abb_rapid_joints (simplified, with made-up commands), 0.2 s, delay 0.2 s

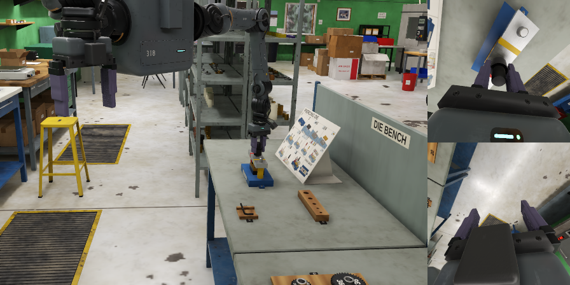R joints 2 127 -6 115 -70 32 118, 353 -497 561, 0 0 -100, 0 -100 0, 94. L joints 14 96 -98 95 -6 1 -116, 61 624 138, 0 0 -100, -42 -91 0, 35. Torso joints 709. Base. Camera 1009 -969 730, -58 76 -29, 79 61 3
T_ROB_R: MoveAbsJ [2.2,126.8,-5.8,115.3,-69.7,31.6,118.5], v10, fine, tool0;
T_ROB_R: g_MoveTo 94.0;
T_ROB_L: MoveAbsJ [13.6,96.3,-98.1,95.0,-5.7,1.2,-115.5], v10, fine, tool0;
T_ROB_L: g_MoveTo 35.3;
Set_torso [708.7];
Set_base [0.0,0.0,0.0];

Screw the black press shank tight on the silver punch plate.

T_ROB_L: MoveAbsJ [10.2,96.2,-95.1,95.1,-5.3,1.1,-154.6], v80, fine, tool0;
T_ROB_L: g_MoveTo 50.3;
Set_base [0.0,0.1,0.0];
